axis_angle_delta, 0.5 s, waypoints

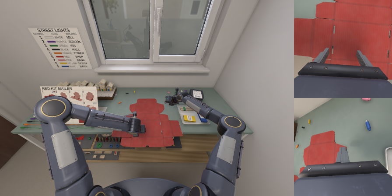R 726 -174 795, 55 39 -74, 10 -91 -40, 0. L 441 68 778, 42 1 -91, 0 -100 -1, 90. Base. Head 0 40. Camera 58 -1 1411, 76 0 -65, 0 -100 0

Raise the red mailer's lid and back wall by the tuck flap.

right position: 7.7 4.0 -2.2; rotation: 0.84 -0.52 0.13 9.7; gripper: 0.1
left position: -1.5 -1.5 -2.6; rotation: 0.22 -0.88 -0.42 0.1
base: 0.0 0.0 0.0
